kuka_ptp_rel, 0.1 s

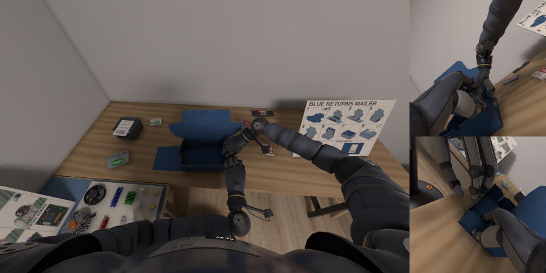R joints 50 41 -70 86 97 -65 -72, 473 -139 43, 1 0 -100, -22 97 0, 2, tips 20 51 120, 23 70 128, 3 66 126, -13 62 125, -27 60 110. L joints 12 -1 -83 96 -73 -81 79, 386 -137 116, 76 -4 -65, -65 7 -76, 21, tips 15 -29 124, 21 -65 126, 4 -64 125, -13 -65 122, -28 -67 110. Torso joints 760. Base. Head -1 52. Camera 124 -1 664, 61 -1 -79, -1 -100 0

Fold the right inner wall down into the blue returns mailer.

R: GRIP(0.0)
L: PTP_REL {A1 -0.15, A2 -0.01, A3 -0.06, A4 -0.27, A5 -0.29, A6 -0.08, A7 0.53}
L: GRIP(20.8)
